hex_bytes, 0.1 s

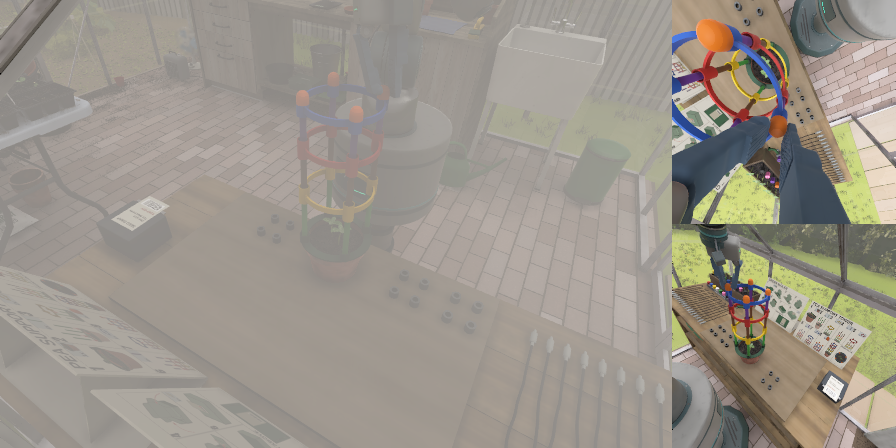R 106 264 657, 9 97 -24, 97 -2 26, 19. Base. Camera 1533, 3 66 75, 100 -4 0

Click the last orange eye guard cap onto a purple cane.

8077FF81B800800800FFD800800800
